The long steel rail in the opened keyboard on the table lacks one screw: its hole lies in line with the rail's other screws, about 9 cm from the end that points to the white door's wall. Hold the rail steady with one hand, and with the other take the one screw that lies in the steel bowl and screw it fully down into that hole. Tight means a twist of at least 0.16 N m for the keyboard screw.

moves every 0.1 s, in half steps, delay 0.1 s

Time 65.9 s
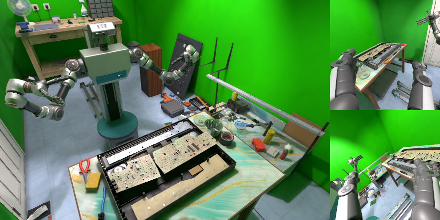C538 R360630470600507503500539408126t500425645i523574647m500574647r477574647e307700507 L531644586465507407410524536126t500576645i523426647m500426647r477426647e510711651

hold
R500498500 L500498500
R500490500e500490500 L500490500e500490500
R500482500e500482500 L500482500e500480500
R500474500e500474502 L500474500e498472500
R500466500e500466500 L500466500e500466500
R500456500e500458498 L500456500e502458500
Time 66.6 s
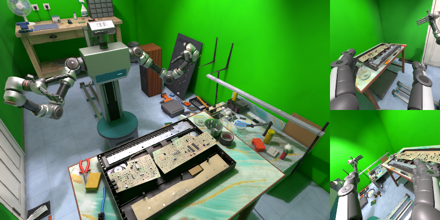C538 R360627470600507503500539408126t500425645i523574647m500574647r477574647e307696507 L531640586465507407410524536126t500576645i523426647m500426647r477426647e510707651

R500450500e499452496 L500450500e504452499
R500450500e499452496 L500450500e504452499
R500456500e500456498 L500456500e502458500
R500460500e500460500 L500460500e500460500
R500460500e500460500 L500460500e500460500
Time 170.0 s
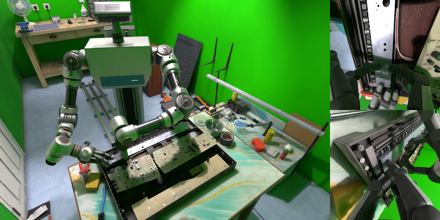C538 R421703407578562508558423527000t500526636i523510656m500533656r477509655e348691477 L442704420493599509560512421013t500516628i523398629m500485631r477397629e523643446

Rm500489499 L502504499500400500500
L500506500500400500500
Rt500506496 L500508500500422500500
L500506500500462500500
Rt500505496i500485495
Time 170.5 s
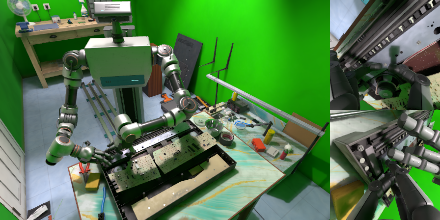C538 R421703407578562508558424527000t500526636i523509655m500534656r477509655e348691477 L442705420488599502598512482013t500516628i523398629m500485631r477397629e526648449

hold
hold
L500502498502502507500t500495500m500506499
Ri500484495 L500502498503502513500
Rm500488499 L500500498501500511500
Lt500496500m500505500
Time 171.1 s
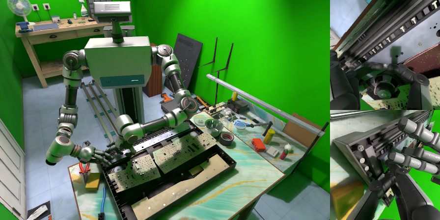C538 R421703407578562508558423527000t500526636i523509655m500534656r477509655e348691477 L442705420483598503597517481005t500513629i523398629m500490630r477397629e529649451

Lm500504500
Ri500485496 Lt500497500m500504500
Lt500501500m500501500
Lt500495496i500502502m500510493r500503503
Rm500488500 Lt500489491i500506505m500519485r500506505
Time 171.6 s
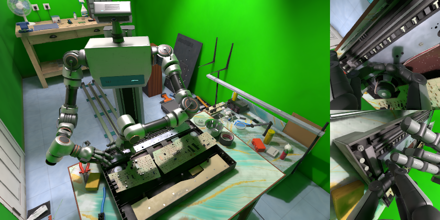C538 R421703407578562508558423527000t500526636i523509656m500534656r477509655e348691477 L442705420482598503597518481000t500511629i523398629m500493631r477397629e529649451

Rt500504495i500486496 L500502498500508500500t500484488m500525479r500506505
Ri500487496 L500502498500542500500i500506505r500506505
Rm500488499 L500502498500578500500t500484488i500506505m500526479r500506505
Rm500487498 L500502498500596498500i500507505r500506505
Rt500506496m500489499 L499502498500600498500i500507505r500507505
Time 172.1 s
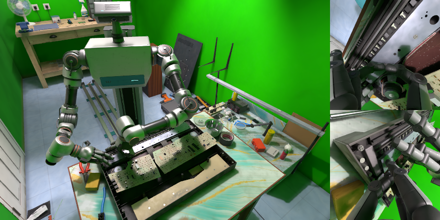C538 R421703407578562508558424527000t500525636i523509656m500533656r477509655e348691477 L442705420485598509582518445000t500510628i523406636m500492631r477405636e526646448

L499502498500600500500m500527478
Rt500508495 L499504498500600500500i500505503
Rt500507495m500489499 L500504500500602500500t500484489i500503502r500502501
Rt500506496 L500504500500602500500i500503502m500527477r500502501
Rt500506495i500486495 L500504498500600500500t500485489i500502501r500503501
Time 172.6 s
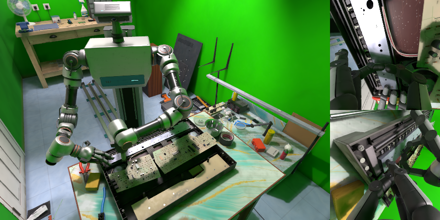C538 R421703407578562508558424527000t500526636i523510656m500534656r477509655e348691477 L442705420499598518503518402000t500509628i523413641m500493631r477412640e518640443

L500504498500600500500i500501500r500503502
L498504500500600500500r500504502
L498504500500600500500i500502501r500505502
L498504500500600500500t500485490i500504502r500502501
Rm500489499 L498504500500594500500r500503501
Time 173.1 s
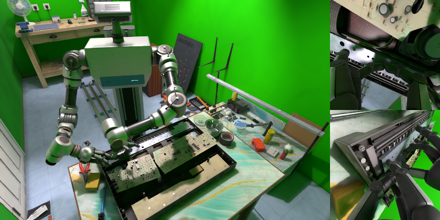C538 R421704407578562507559424527000t500525637i523512656m500531655r477509655e347691477 L443705420513598512422518439000t500509628i523415642m500492631r477418643e512634440

L498504500500560498500m500527476r500504502
Rt500506494i500483495m500488500 L499504498500522498500i500503501r500503501
Ri500483495m500489500 Lr500503501
L500504498
Ri500484495 Lt500489493i500501501m500522483
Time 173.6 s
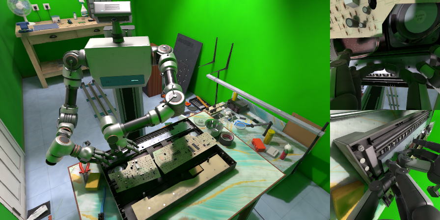C538 R421703407578562507558424527000t500526636i523509655m500534656r477509655e348691477 L443705420517598506406518471000t500509628i523421644m500492631r477422645e511632439

Rm500486499 Lt500496498i500499500m500508495r500499500
Rm500488499 Lt500501500m500499500
hold
Lt500502500m500498500
Rt500506495i500484495 Lt500503500m500497500
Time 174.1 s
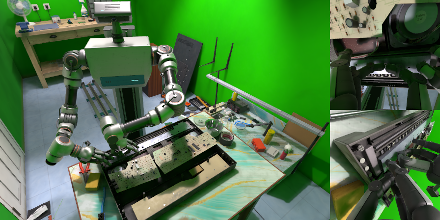C538 R421703407578562507558423527000t500526636i523509655m500534656r477509655e348691477 L443705420517598506406518471000t500510628i523420644m500492631r477421645e511632439

Lt500507500i500496498m500492500r500496498
Li500488493m500494500r500487492
Lt500504501i500483489r500486492
Li500484489r500485490
Rm500488499 L498500500500494500500i500489491m500500499r500487491
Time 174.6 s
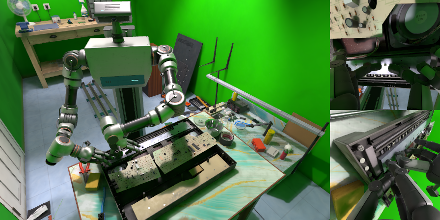C538 R421703407578562508558423527000t500526636i523509655m500534656r477509655e348691477 L443705420517598506406518471013t500516629i523405635m500485631r477408637e511633439

L499498498500458500500i500493494r500490493
Rt500506495m500488498 L500494498500420500500r500494495
L503494497500404500500i500497498
Rm500487499 L505496489500396500500r500498498e520524511
Ri500483495 L500500494502396500500e521532516
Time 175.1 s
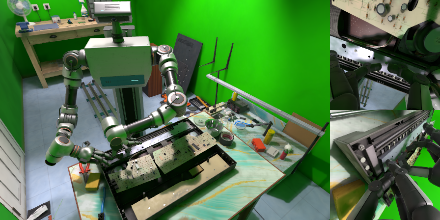C538 R421703407578562507558423527000t500526636i523509655m500533655r477509655e348691476 L443704420510598515445517418012t500515629i523397629m500486630r477400632e514637441

Rm500488500 L500500498502398500500
Rm500488500 L502502499502400500500
Rm500488499 L502502500500400500500r500497497
Ri500485495m500488499 L502500500500400498500
L500500498500400500500
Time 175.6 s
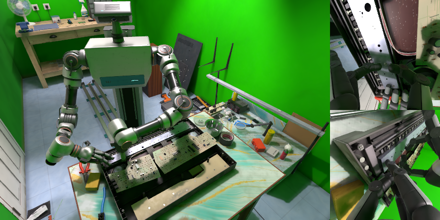C538 R421703407578562507558423527000t500526636i523509656m500534656r477509655e348691477 L442704420493598517535518408013t500516629i523397629m500486630r477400631e521643446

L500502498500400500500
L500504500502400500500
L500506500502400500500
L502508500500406500500
L500506500500442500500
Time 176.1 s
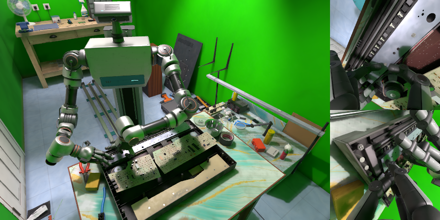C538 R421703407578562508558423527000t500526636i523509655m500534656r477509655e348691477 L442705420483598505595518473013t500516629i523397629m500486630r477400631e528649451

Ri500486495 L500504500500480500500
Rm500488498
Rt500506496
Rt500506495
Rm500488499
Ri500485495m500488500
Rt500505495 L500502498
L500504498
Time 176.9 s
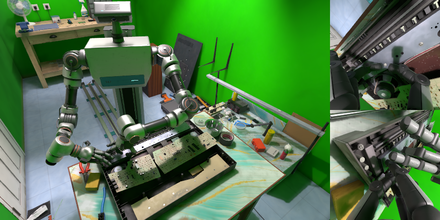C538 R421703407578562508558423527000t500527635i523509655m500534656r477509655e348691477 L442705420482598503597518481013t500516629i523397629m500486630r477400631e529650451

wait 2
Rm500488499
hold
L499502498
Ri500484496
hold
Rt500506496i500485496
Ri500486496
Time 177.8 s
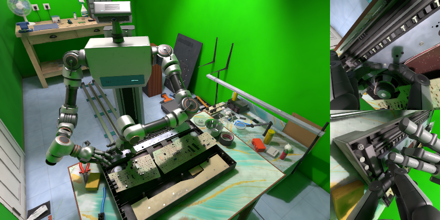C538 R421703407578562508558423527000t500526635i523509656m500534656r477509655e347691477 L442705420483598503597518481013t500516629i523397629m500486630r477400631e529650451

hold
Lt500495500m500505500r500498498
Rt500505495i500485495
Lm500505500
Rt500505494i500486495m500488500 Lt500496500m500505500
Rt500505495 L500502500t500496500m500505500r500497497
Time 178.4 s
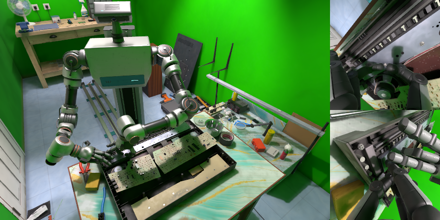C538 R421703407578562508558423527000t500526636i523509656m500534656r477509655e348691477 L442706420482598503597518481003t500511629i523397629m500491631r477401632e529650451

Rm500488499 Lm500505500
Ri500485495 Lt500501499m500501499
Rt500506495 Lt500498498i500501501m500505496r500498498
Lt500497498i500502502m500506496r500499499
L500502498i500503502
Rm500488499
Li500501501r500498499
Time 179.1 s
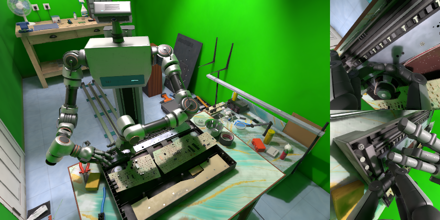C538 R421703407578562508558423527000t500526636i523509655m500534656r477509655e348691477 L442706420482598503597518481000t500510628i523400632m500492630r477403634e529650451

Li500503502
Rt500506496
hold
L500502498500522500500t500498499r500502501
Rt500505495 L500502500500562500500
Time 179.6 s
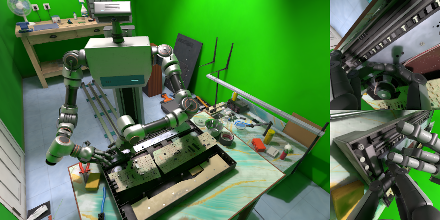C538 R421703407578562508558423527000t500526636i523509655m500534656r477509655e348691477 L442706420482598503596518479000t500510628i523404634m500492631r477401632e528650451

L500502500500590500500
Rm500488500 L500502498502600500500
Rt500505494 L499502498500600500500
Rt500505495 L500502498500600500500
L500502498500600500500
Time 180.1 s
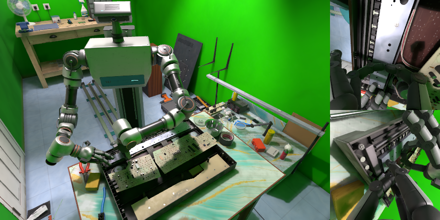C538 R421703407578562508558423527000t500526636i523510655m500534656r477509655e348691477 L442706420490598515556518419000t500509628i523404634m500492631r477404634e523645447

Rt500506495m500488499 L500502498500600500500
L500502498500600500500
Ri500484495 L503502497500600500500
L503502497498600500500
Rt500506495 L501502496498600500500t500499500m500507497r500500501
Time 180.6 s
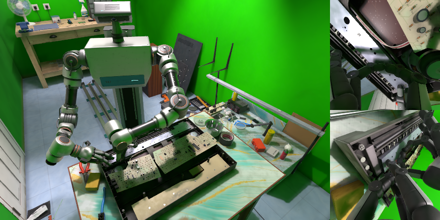C538 R421703407578562507558424527000t500526636i523510655m500534656r477509655e348691477 L442706421507598517458518411000t500509628i523404634m500492630r477404634e514638442

L501502494500600500500
Rm500490499 L499502496500602500500m500507496
Rt500507494i500481494m500490500 L497504495500580498500r500499499
Rt500507494m500489500 L499504496500538498500
Rt500506494m500489500
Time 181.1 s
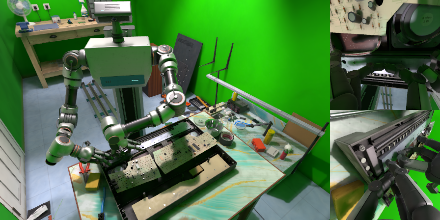C538 R421703407578562507558424527000t500525636i523509655m500533656r477509655e348691477 L443706421517598506406518470000t500509628i523404634m500492631r477403634e511633440

hold
L499502496500500500500
Rm500486498 Lt500499500m500504498r500498499
Rm500488499 Lt500499500m500501500r500499500
Ri500485495 Lt500501500m500499500
Rt500506495m500489499 Lt500502500m500498500
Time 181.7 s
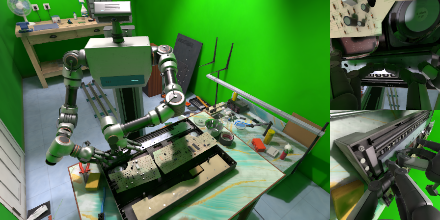C538 R421703407578562507558424527000t500525636i523509655m500533656r477509655e348691477 L443706420517598506406518471000t500509628i523404634m500492631r477403634e511633439

Lt500503500m500497500
Lt500504500m500497500
Rt500507495 L498502500t500505500i500497498m500494500r500497497
Rt500505496 Li500496497m500496499r500495495
Rt500506496 Lt500504501i500495496m500497500r500496496
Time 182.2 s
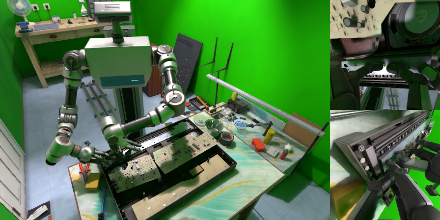C538 R421703407578562507558423527000t500525636i523508655m500533656r477509655e348691477 L443706420517598506406518471007t500513628i523403634m500488631r477405636e511633440

Lr500492493
Ri500486496m500489498 L500500498500478500500t500503501i500497498r500493494
Rt500506495m500488499 L500496498500438500500t500503501
Rm500488499 L500496498500410500500t500503501
Rm500486499 L504494493500398500500r500496496
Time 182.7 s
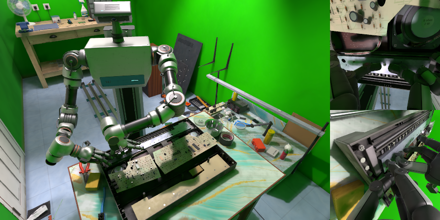C538 R421703406578562507558424527000t500526636i523509655m500534655r477509655e348691476 L442705421515598509414518452013t500516629i523397629m500485631r477401633e511634440

Rt500506494m500486499 L506494485502394500500
Ri500486496m500487500 L501502494504394499500
Rt500506494i500487496m500488500 L500502498502396500500t500499500r500498498
Rm500489500 L502500500500400500500
Ri500487496 L502500500500400500500
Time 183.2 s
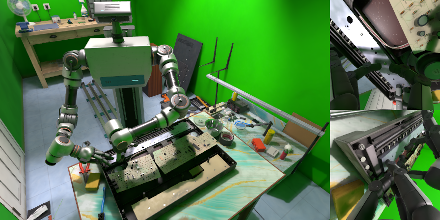C538 R421703407578562507558423527000t500525636i523509656m500534656r477509655e348691477 L442704420500598518499518402015t500517629i523398629m500485631r477402633e519641444

L500500500502400500500r500498498
Rm500486498 L500502498502400500500e532528522
Rm500488499 L500502500500400500500
Rt500506495 L502504500500400500500r500498498
Rt500507494m500489499 L502506500500400500500
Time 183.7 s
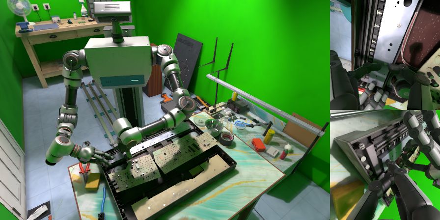C538 R421703407578562507558423527000t500525636i523509656m500533656r477509655e348691477 L442705420485598510579518441013t500516629i523398629m500485631r477403634e527647449

Rt500505496 L500508500500422500500
Rt500507495i500487495 L500504500500464500500r500496496
L500504500500492500500
Rt500506495
hold
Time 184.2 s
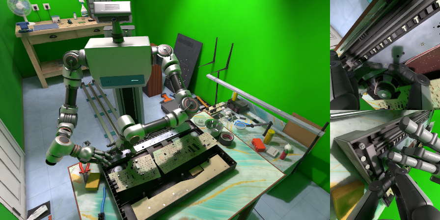C538 R421703407578562507558424527000t500526636i523509655m500534656r477509655e348691477 L442706420482598503597518482013t500516629i523398629m500485631r477405635e529650451

Ri500485495
Rt500506496m500488498
L500502498501500496500t500501501
Rm500488499 L499500498499500489500
Rt500505495 L499500498499500489500
hold
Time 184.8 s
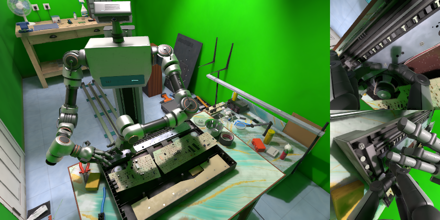C538 R421703407578562508558424527000t500527636i523509655m500534655r477509655e348691477 L442706420486599502597514481013t500516629i523398629m500485631r477405635e527649450

Ri500484495m500487500
Rt500505495
hold
Lt500495500m500505500r500493494
Rm500488499 L500500500
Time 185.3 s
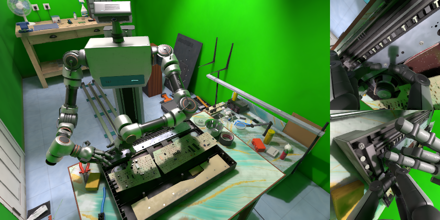C538 R421703407578562508558423527000t500526636i523509655m500534656r477509655e348691477 L442706420488599502597512481012t500516629i523398629m500486631r477404635e526648450

Ri500484496 Lm500505500r500493494
Lt500496500m500506500
Ri500485496m500488499 Lt500496500m500505500
Ri500486496 Lt500496500m500505500
Rt500505496i500487496 Lt500498498m500505497
Li500501501m500505496r500500499
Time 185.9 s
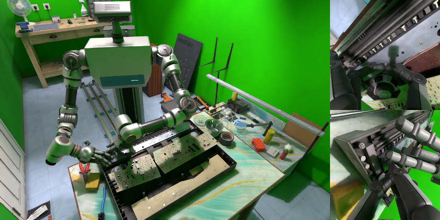C538 R421703407578562508558423527000t500526636i523509656m500534656r477509655e348691477 L442705420488599502597512481000t500510630i523398629m500493632r477399631e527648450

Lt500497497i500502502m500507495r500501501
Rt500506496i500487496m500488498 Lt500497498i500503502m500507496
Rt500506495m500488499
hold
Rt500505495 Li500503502
